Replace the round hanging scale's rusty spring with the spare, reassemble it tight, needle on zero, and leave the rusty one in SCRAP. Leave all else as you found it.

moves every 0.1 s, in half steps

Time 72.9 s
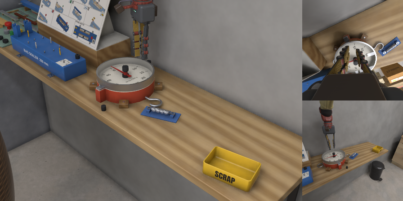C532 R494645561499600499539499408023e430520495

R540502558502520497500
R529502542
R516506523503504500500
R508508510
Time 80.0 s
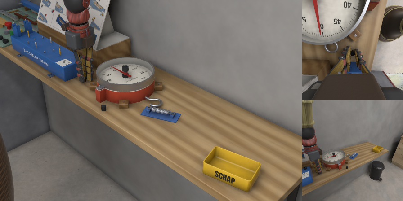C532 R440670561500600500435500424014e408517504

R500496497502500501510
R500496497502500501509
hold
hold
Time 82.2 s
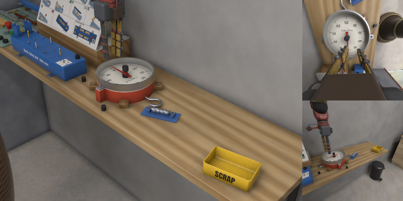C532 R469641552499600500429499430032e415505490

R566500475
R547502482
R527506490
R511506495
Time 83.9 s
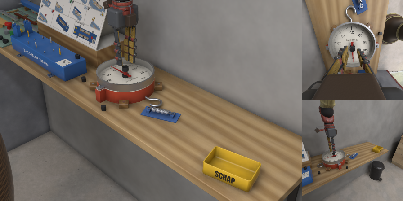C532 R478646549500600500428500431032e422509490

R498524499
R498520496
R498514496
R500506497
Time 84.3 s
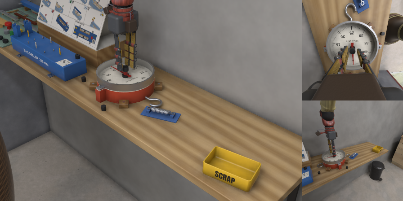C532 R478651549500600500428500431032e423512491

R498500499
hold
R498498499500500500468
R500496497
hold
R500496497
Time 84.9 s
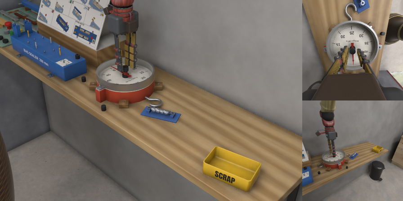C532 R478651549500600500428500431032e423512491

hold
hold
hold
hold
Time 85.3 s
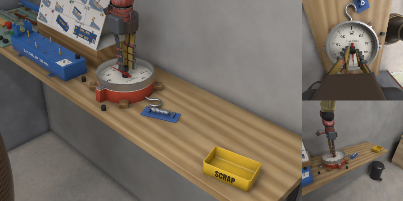C532 R478651549500600500428500431021e423512491

hold
hold
hold
hold
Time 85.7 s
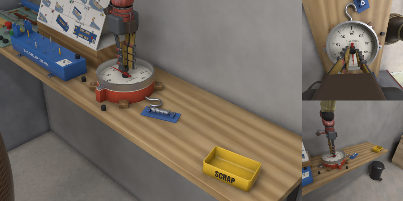C532 R478651549500600500428500431020e423512491

R498480499
R500464497
R505454493
R513460485
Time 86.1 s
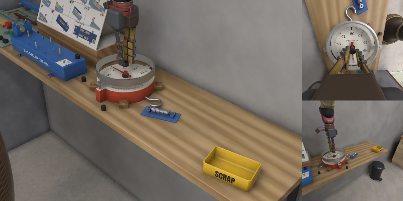C532 R478645548500600500428500431020e422509489

R536470469500506500500
R560480452500512500500
R580490434500522500500
R589494425500530500500
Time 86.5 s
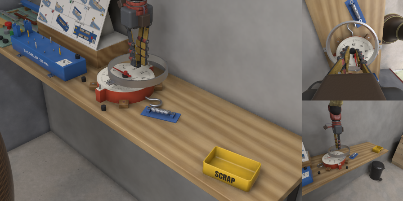C532 R491642538500600500420500439020e427509484

R588496423500536500500
R588496423500538500500
R587496424498538499500
R589494425500538497500
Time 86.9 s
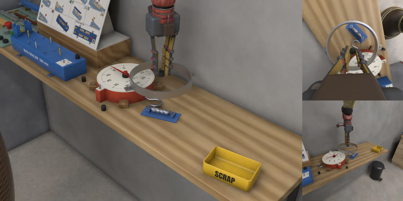C532 R510642522499600500407499463020e436512476

R588496427500538497500
R588496427500538497500
R586494426498536499500
R587494424498536499500
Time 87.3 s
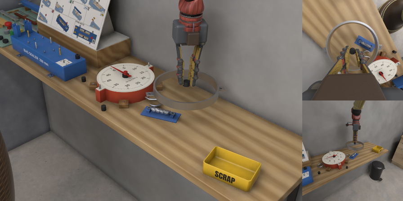C532 R529642507499600500401499489020e446518469

R587496424500538497500
R588500427500538497500
R581514433500536497500
R572534438498534499500
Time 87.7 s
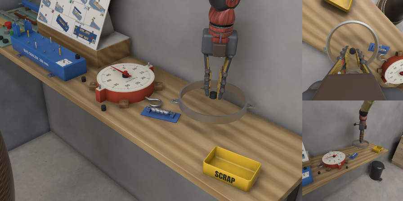C532 R547645492499600500401499516020e456527462

R552560453498528499500
R533572470500520497500
R512566486500510497500
R501548496
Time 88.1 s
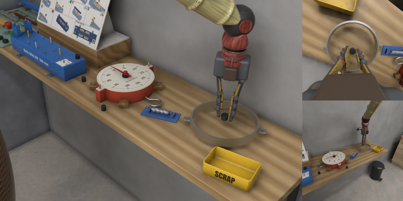C532 R554659486500600500404500528020e464540459

R494530501501500498500
R494520501
R497506500
hold
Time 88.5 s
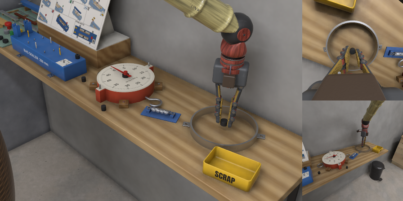C532 R554663486500600500404500528020e465543459

hold
R496496499
hold
R493496500
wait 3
R497498500500500500512
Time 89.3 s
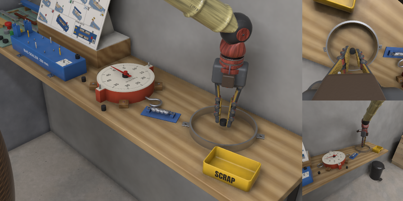C532 R553663486500600500404500528020e464543459

hold
hold
hold
hold
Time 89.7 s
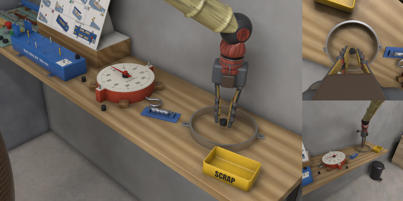C532 R553663487500600500404500528027e465543460

hold
hold
hold
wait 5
R497494498
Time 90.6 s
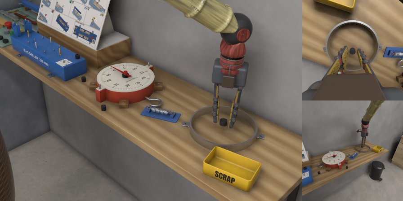C532 R553663487500600500404500528032e465543460

hold
hold
hold
R497478500
R493460503
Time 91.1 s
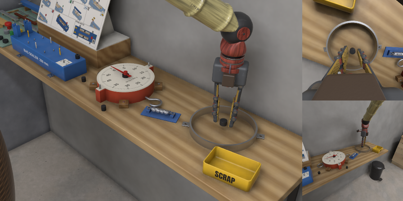C532 R554661486500600500404500528032e464543459

R484440513500496500500
R466438525500492500492
R443446543500482500500
R423464558500472500500
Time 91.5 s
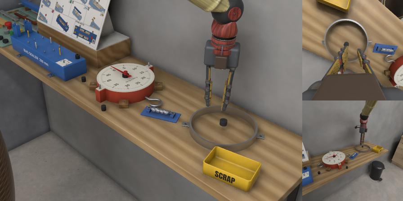C532 R545651493500600500402500519032e459532461

R413480568500464500500
R412486570500462500500
R413490568499462502500
R414492567500462503500
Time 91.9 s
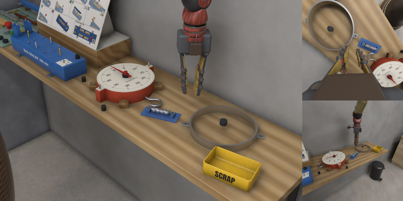C532 R528649508501600499400501492024e449522469

R413492568502462501500
R411492567502462501500
R410490569500462500500
R413490568499462502500
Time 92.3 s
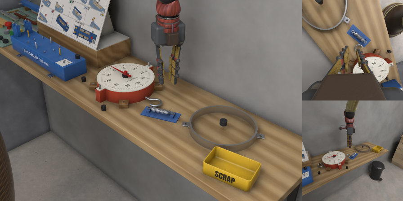C532 R510648522501600500406501465024e440516476

R413492568500462503500
R411494567500462503500
R413492568502464501500
R414490567502464501500
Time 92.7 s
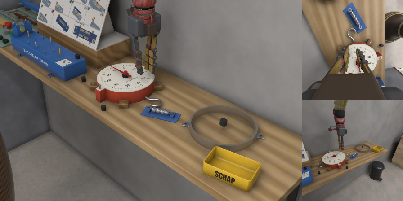C532 R493647537500600500419500442024e430512483

R420492561502470501500
R431494554502478501500
R447498541500488500500
R462498530
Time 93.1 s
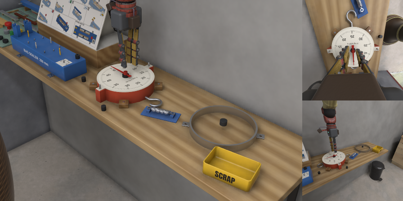C532 R480647547501600499428500431024e423510488

R477504516502498501500
R489506505
Re511508515
hold
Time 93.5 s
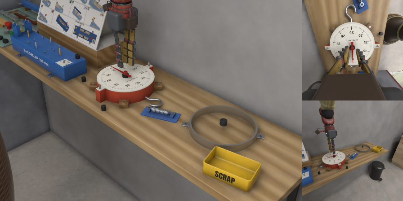C532 R478648549500600500428500431024e422511490

hold
R498498499
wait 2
R500498497
R502498497
hold
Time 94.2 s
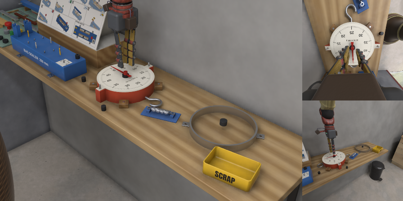C532 R478648549500600500428500431024e422511490

hold
hold
R498508499
R500520497
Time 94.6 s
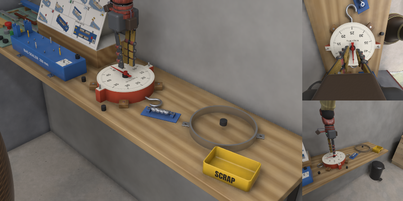C532 R478650549500600500428500431024e423511490

R500528497
R500522497
R498518496
R498512496
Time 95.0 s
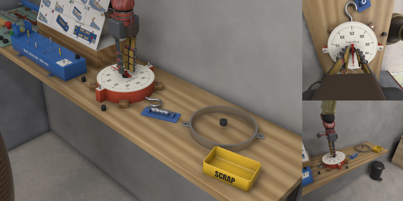C532 R478655549500600500428500431024e424514492

R498506499
R498500499
hold
R500496497500500500476
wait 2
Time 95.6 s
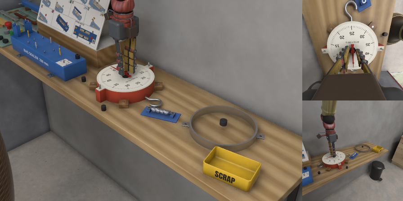C532 R478655549500600500428500431024e425515492

hold
hold
hold
hold
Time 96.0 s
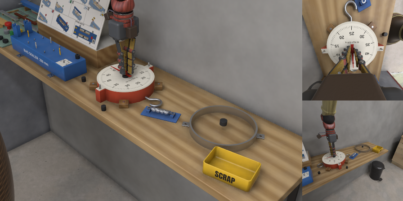C532 R478656549500600500428500431012e425515492

hold
hold
hold
hold
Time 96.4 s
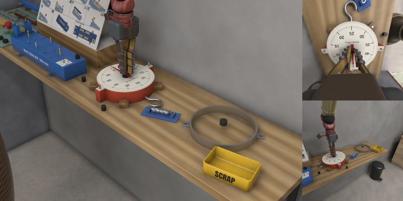C532 R478656549500600500428500431011e425515492

hold
R500486500
R500476500
R500466500
R497466498
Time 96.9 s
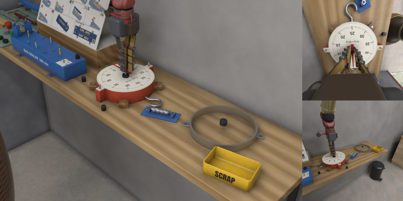C532 R479652549500600500428500431011e424513491

R482474490
R469480485
R443488473
R420492464
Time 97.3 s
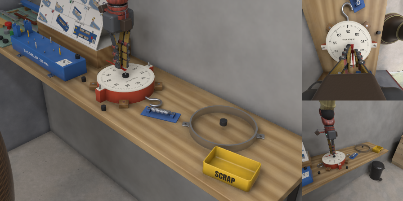C532 R472649546500600500428501431011e419508489

R402496456
R397504452
R400524454
R414544459
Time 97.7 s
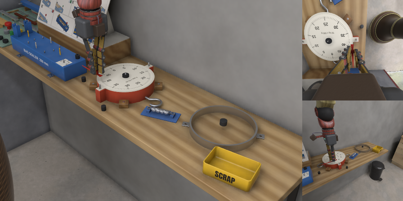C532 R452650538501600501428501431011e409500485

R437564471
R464574482
R482566490
R495548494
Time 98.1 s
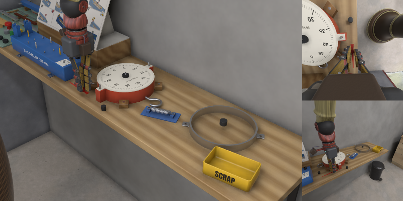C532 R443665534500600500428500431011e410506489

R498530496
R499518494
R500508497
hold
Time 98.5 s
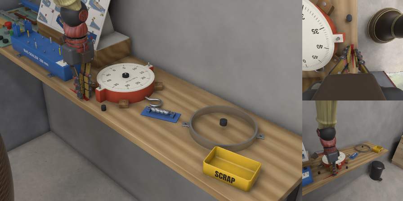C532 R442670533500600500428500431011e411509491

hold
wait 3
R502496497
hold
hold
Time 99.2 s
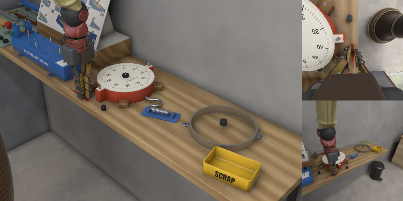C532 R443670534500600500428500431011e411510491

hold
R500498497500500500513
hold
hold
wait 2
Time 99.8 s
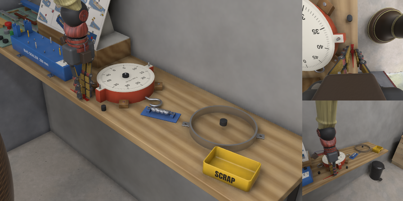C532 R443670533500600500428500431020e411510491

hold
hold
hold
R500478497
R503458500
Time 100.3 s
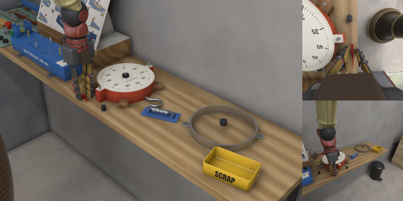C532 R443669533500600500428500431024e411509491

R512430504
R524418507500500500509
R551420521
R574438530
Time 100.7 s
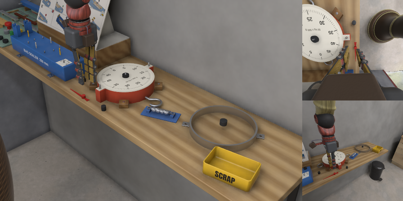C532 R448654536501600501428501431024e409501485

R593462538
R601482541
R595494539
R584496534
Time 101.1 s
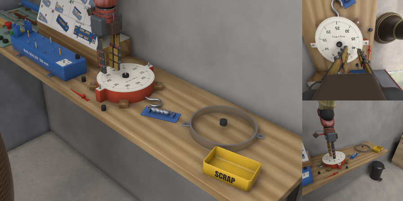C532 R467650544499600500428499431033e417506488

R563496525
R545498517
R525502510
R511506505
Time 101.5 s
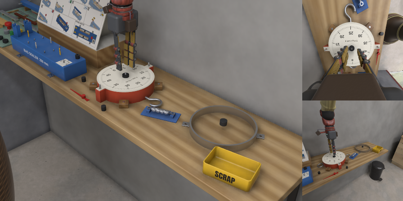C532 R478650549500600500428500431033e423512490

hold
hold
hold
hold
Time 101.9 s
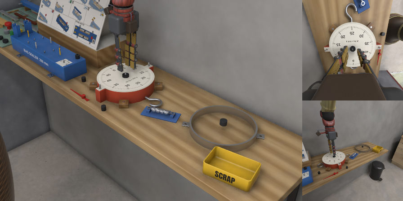C532 R478651549500600500428500431033e423512491

hold
hold
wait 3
R497508498
R497520498
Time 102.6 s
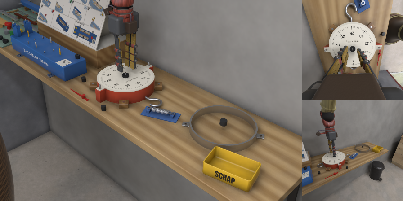C532 R478652549500600500428500431033e423513491

R498528499
R501524498
R500518497
R500512497
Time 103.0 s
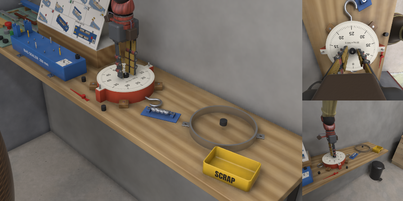C532 R478658549500600500428500431033e425516493

hold
hold
hold
R498496499500500500467
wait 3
